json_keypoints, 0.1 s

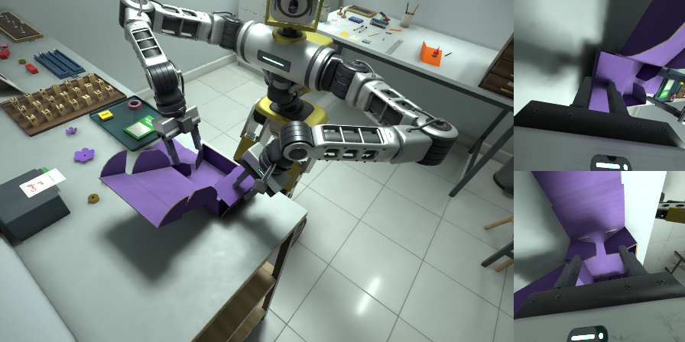R 444 -35 74, 0 26 -97, -100 4 1, 68. L 452 166 82, 17 -43 -89, -2 -90 43, 30. Base. Camera 820 420 618, -59 -36 -72, -59 80 9
{"right": {"points": [444.3, -66.6, 189.4, 488.6, -37.0, 73.2, 400.2, -33.6, 74.0]}, "left": {"points": [431.6, 218.1, 188.6, 451.0, 143.6, 93.2, 452.2, 188.7, 71.4]}, "base": [0.0, 0.0, 0.000]}

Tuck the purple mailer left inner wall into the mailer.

{"right": {"points": [444.6, -65.6, 182.2, 487.8, -36.4, 65.4, 399.3, -33.4, 67.0]}, "left": {"points": [431.9, 209.6, 179.8, 451.0, 132.3, 86.7, 452.2, 176.6, 63.6]}, "base": [0.0, 0.1, 0.000]}
